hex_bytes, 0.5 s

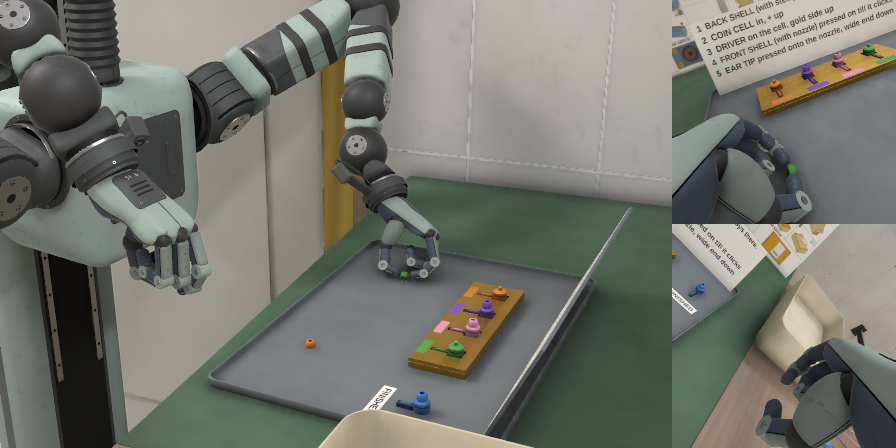R -157 374 788, 1 100 0, 83 -1 -55, 10, tips 14 23 90, 14 56 92, 6 36 62, -8 34 55. L 90 544 1179, -18 85 -50, -94 0 34, 7, tips 14 -24 90, 15 -50 92, 5 -36 60, -8 -34 54. Base. Camera 549, 0 36 93, 100 1 0

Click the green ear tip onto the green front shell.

800800800800800800DEA80080080080080080080080080080080080080A7F57B27B15CB86EDFE80B7E68008007DF7F480180181680080080E800800800
